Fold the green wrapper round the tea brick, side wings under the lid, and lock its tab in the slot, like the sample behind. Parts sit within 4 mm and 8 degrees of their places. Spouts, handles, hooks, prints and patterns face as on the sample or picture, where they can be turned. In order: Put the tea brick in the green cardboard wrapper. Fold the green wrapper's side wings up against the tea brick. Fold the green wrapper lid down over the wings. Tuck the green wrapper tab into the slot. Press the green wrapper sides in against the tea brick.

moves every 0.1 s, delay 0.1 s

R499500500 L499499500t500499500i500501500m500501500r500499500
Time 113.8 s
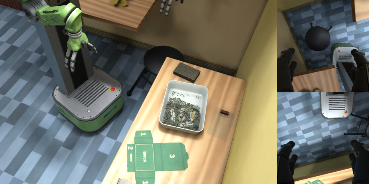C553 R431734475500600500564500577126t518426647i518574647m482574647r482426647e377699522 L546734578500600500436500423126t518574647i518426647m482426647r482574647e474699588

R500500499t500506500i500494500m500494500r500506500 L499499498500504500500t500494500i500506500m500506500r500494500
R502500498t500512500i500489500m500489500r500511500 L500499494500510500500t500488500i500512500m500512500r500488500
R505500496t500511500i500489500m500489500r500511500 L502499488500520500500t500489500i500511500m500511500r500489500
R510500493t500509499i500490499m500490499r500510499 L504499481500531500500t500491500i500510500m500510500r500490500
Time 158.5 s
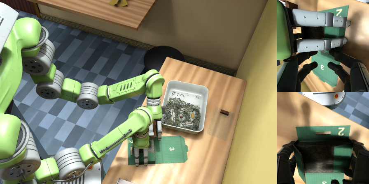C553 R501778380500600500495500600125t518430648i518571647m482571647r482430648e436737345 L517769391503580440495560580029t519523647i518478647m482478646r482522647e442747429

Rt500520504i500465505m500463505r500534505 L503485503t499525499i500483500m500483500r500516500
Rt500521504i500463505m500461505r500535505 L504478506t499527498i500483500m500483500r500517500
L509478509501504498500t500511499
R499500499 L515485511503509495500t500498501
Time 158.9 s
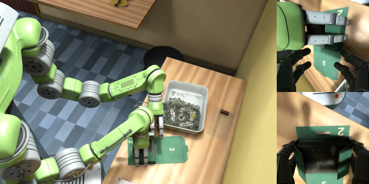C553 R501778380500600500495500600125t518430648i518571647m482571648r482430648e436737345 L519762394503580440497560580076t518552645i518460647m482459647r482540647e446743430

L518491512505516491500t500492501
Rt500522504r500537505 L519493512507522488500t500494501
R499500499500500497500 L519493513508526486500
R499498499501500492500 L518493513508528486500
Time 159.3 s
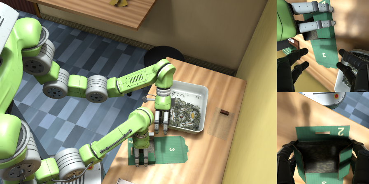C553 R501778380501600500495500600125t518430648i518571647m482571647r482430648e436738344 L527759399499585447530551581070t518544647i518457647m482457647r482543647e455733431

R499497499501500487500 L518494514508529487500
R500496500501500483500 L518495514508529487500
R500496500501500481500 L518496514507529488500
R499496500501500480500 L518497514507530489500
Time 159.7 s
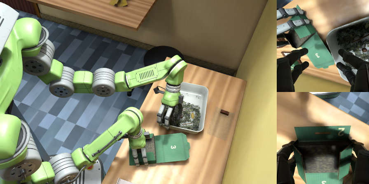C553 R502777380523597501495500600125t518430647i518571647m482571648r482430648e427745341 L535757406494590458569534564070t518543647i518457647m482457647r482543647e464721431

R498497500501500480500 L518497514507530490500
R499498500501500479500 L518498515506530491500
R499499500501500479500 L518500515506530492500
R499499500501500480500 L518501515505530493500
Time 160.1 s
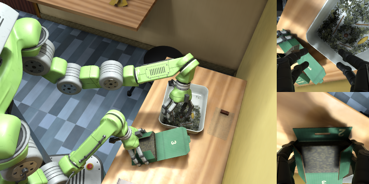C553 R503775380550587502496500600125t518429647i518571647m482571647r482430648e416752335 L543757412489594469594520529070t518543647i518457647m482457647r482543647e473710431

R499500499501500480500 L518502512504525494500
R499501499501500480500e485506487 L519504509503518496500e521485500
R498501500501500479500 L516505502502511497500
R498502500501499479500 L511504495
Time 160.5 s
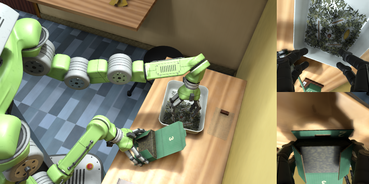C553 R503775380572570503496500600125t518429647i518571647m482571647r482430648e407756326 L551759416486596476599514502070t518543647i518457647m482457647r482543647e482702430

R498501500501499482500 L506502491
R499502500501500487500 L502500492
R500501500500500493500 L500500495
R500501500500500497500
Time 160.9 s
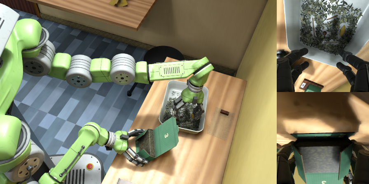C553 R503774380583555504495500600125t518429647i518571647m482571647r482430647e402758320 L553760413487596477599513501070t518543647i518457647m482457647r482543647e483701429

hold
hold
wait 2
L498499500
hold
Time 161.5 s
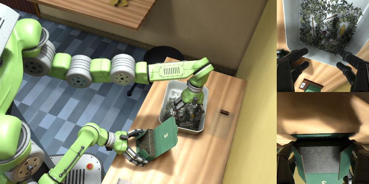C553 R503775380584555504496500600125t518429647i518571647m482571647r482430648e402758320 L553760413487596477599513501070t518543647i518457647m482457647r482543647e483701429

L498499500
hold
hold
Re498493499 L499499491
L499499481
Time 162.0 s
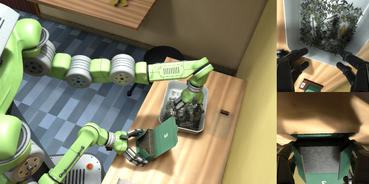C553 R503775380584555504496500600125t518429647i518571647m482571648r482430648e402757320 L552760413487596477599513502070t518543647i518457647m482457647r482543647e483701428

L500498469
L500500462
L501498459500500500500
L500499462
